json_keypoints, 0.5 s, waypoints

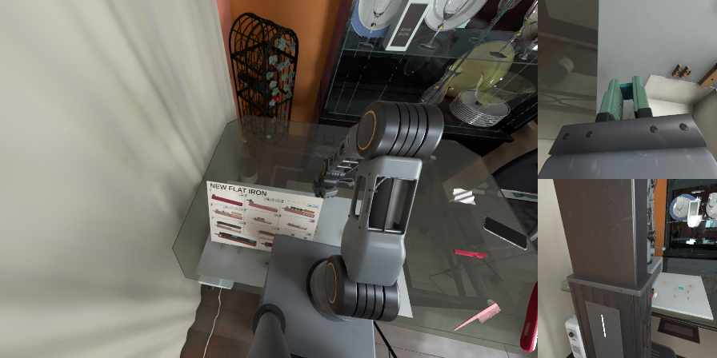R 405 35 116, 0 0 -100, -90 -44 0, 17. Base. Head 12 58. Camera -13 181 831, 53 11 -84, 21 -98 0
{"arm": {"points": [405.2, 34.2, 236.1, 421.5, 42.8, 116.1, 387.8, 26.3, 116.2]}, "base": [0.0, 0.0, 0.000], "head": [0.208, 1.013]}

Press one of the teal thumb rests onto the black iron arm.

{"arm": {"points": [402.4, 16.8, 235.5, 411.7, 20.9, 115.5, 392.9, 12.7, 115.6]}}
